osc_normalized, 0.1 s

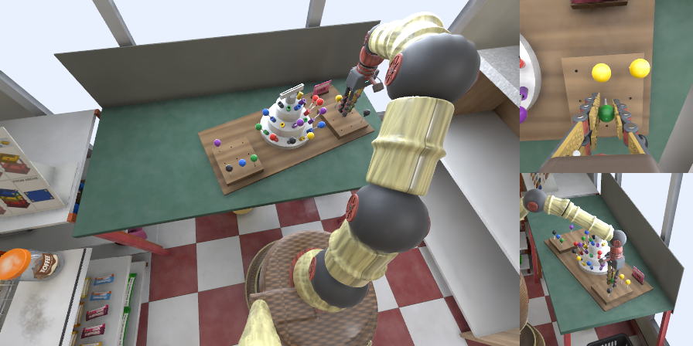R 641 -252 77, -2 0 -100, 31 -95 -1, 21. Camera 42 181 722, 46 -5 -88, -11 -99 0

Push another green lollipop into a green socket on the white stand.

[0.000, -0.002, 0.022, 0.000, 0.000, 0.000, 0.80]
